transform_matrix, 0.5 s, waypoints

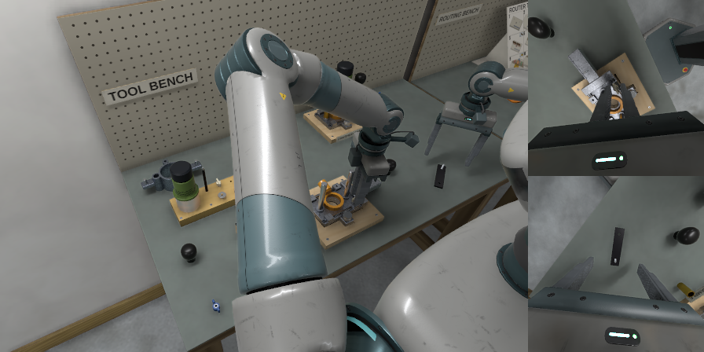R 441 -559 62, -1 0 -100, 82 58 -1, 104. L 442 -203 76, 0 0 -100, -91 40 0, 22. Base. Camera 38 309 761, 61 -34 -71, -49 -87 0
right matrix: -0.578 0.816 -0.006 0.441 0.816 0.578 -0.001 -0.559 0.002 -0.006 -1.000 0.062; gripper: 0.104
left matrix: -0.405 -0.914 -0.002 0.442 -0.914 0.405 -0.002 -0.203 0.002 0.001 -1.000 0.076; gripper: 0.022
base: 0.000 0.000 0.000

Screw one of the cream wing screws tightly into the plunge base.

left matrix: -0.501 -0.865 -0.002 0.442 -0.865 0.501 -0.003 -0.202 0.004 0.001 -1.000 0.076; gripper: 0.000
